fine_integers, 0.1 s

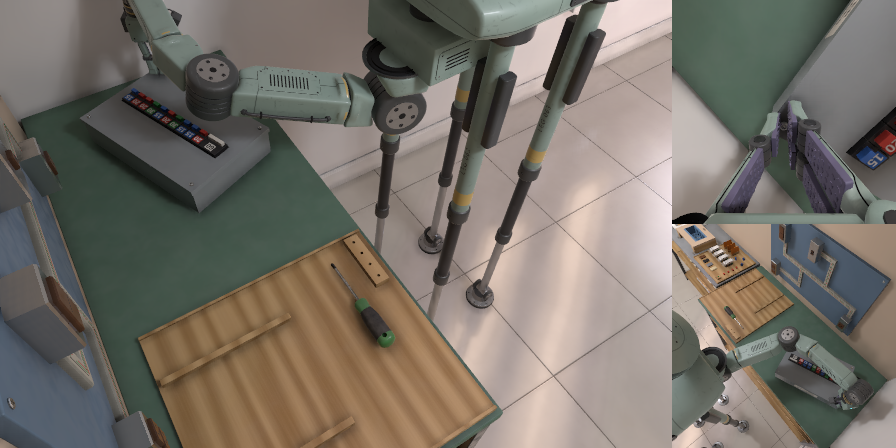R 562 -487 95, 0 0 -100, 57 82 0, 7. Base. Camera 792 679 923, -32 -51 -80, -84 54 -1
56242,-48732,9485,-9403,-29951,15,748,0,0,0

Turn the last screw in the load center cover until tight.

56492,-48536,9485,-16099,-26946,6,0,-1,-1,0
